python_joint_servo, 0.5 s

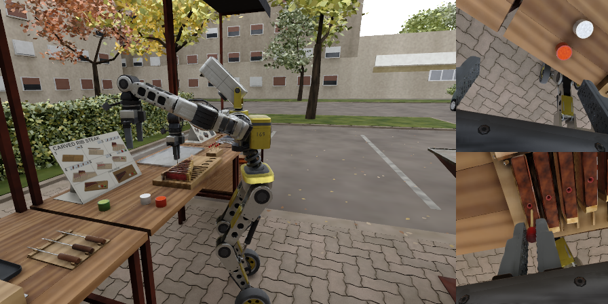R joints 95 4 -88 92 -85 92 108, 376 64 158, 0 0 -100, -34 -94 0, 11. L joints 120 58 -97 71 -81 113 -166, 464 419 322, 0 0 -100, 0 -100 0, 110. Torso joints 396. Base. Camera 152 1340 518, -4 -97 -26, -100 4 -1
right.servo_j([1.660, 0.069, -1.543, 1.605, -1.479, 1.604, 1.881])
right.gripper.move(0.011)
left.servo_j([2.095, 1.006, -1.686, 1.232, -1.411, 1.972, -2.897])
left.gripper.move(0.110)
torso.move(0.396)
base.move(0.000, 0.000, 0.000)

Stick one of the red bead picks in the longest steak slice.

right.servo_j([1.657, 0.061, -1.571, 1.636, -1.529, 1.581, 1.917])
right.gripper.move(0.008)
